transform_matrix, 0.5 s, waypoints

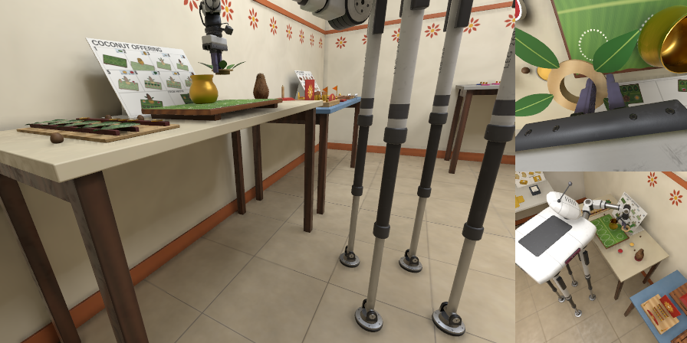R 719 -163 939, -1 0 -100, 31 95 -1, 19. Base. Camera 409 907 866, 14 -93 -33, -99 -14 -5
matrix: -0.951 0.309 -0.010 0.719 0.309 0.951 -0.002 -0.163 0.009 -0.005 -1.000 0.939; gripper: 0.019
base: 0.000 0.000 0.000

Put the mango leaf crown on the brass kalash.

matrix: -0.987 0.161 -0.010 0.732 0.162 0.987 -0.002 -0.033 0.009 -0.004 -1.000 0.956; gripper: 0.011
